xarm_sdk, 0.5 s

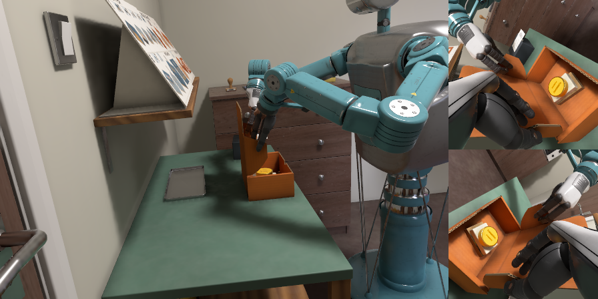R 546 2 928, 34 -2 -94, 6 100 0, 20, tips 15 17 125, 22 53 126, 4 51 126. L 548 173 928, 34 1 -94, -4 100 0, 18, tips 15 -18 125, 21 -52 126, 4 -51 126. Base. Camera 669 1129 1205, -2 -96 -28, -99 5 -9
right.set_servo_cartesian([546.4, 1.7, 927.5, 180.0, 20.0, 176.7])
right.set_gripper_position(175)
right.move_thumb(14.9, 17.1, 124.8)
right.move_index(21.5, 52.6, 125.9)
right.move_middle(3.9, 51.2, 125.7)
left.set_servo_cartesian([547.5, 173.2, 927.9, -180.0, 20.1, -177.6])
left.set_gripper_position(161)
left.move_thumb(14.7, -18.2, 125.0)
left.move_index(21.2, -52.4, 126.1)
left.move_middle(4.2, -50.5, 125.8)
base.move(0.0, 0.0, 0.0)

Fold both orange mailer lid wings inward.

right.set_servo_cartesian([546.5, 2.0, 927.4, 180.0, 20.0, 176.6])
right.set_gripper_position(0)
right.move_thumb(16.7, 46.2, 118.2)
right.move_index(19.5, 38.7, 120.0)
right.move_middle(4.9, 42.5, 121.9)
left.set_servo_cartesian([547.4, 172.8, 927.7, -180.0, 20.1, -177.5])
left.set_gripper_position(0)
left.move_thumb(17.2, -46.5, 118.7)
left.move_index(19.4, -38.6, 119.8)
left.move_middle(4.2, -43.3, 122.0)
base.move(0.2, 0.0, 0.0)
